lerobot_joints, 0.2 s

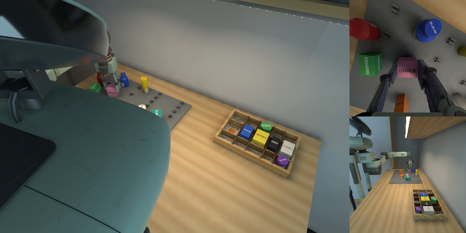R joints -81 106 89 89 74 92 -23, 677 316 59, 0 0 -100, 25 -97 0, 46. Torso joints 569. Base. Camera 27 -252 677, 66 24 -71, 35 -94 0
{"j1.pos": -80.6, "j2.pos": 105.8, "j3.pos": 88.8, "j4.pos": 88.8, "j5.pos": 74.2, "j6.pos": 91.6, "j7.pos": -22.8, "grip.pos": 38, "t1.pos": 568.6, "forward.pos": 0.0, "left.pos": 0.0, "turn_left.pos": 0.0}

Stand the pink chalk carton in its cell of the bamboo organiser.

{"j1.pos": -80.6, "j2.pos": 106.9, "j3.pos": 87.8, "j4.pos": 88.2, "j5.pos": 73.1, "j6.pos": 92.8, "j7.pos": -22.6, "grip.pos": 30, "t1.pos": 568.7, "forward.pos": -0.1, "left.pos": 0.0, "turn_left.pos": 0.0}
